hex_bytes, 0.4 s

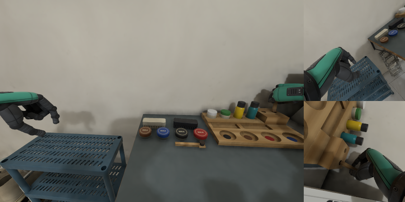R 581 233 486, 49 57 66, -84 9 54, 1, tips 16 35 124, 16 58 125, 7 44 65, -10 43 58, -21 41 53. L -293 182 259, 17 96 21, -26 25 -93, 14, tips 15 -26 124, 15 -68 125, 6 -43 74, -10 -40 66, -21 -39 60. Base. Head 6 10. Camera 341, -1 40 92, 100 3 0

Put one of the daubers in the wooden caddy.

80B7F68167DC7CF80BFFF800800800800800800800800800800800800800800800800800800800800800D95800800800800800800800800800800800800800800800800800800800800
